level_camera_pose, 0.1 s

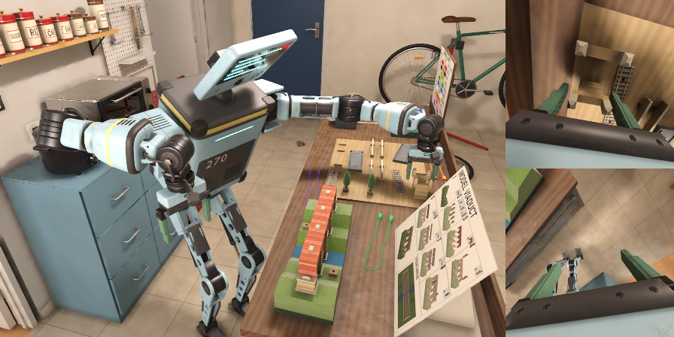R -192 573 751, 0 100 0, -74 0 -67, 110. L 600 729 1208, 0 100 0, -95 0 30, 76. Base. Camera 788, -2 48 88, 100 5 0
R452643438500600500426500433110 L650682552500600500405500530076 B500500500

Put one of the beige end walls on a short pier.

L650682552500600500405500530036
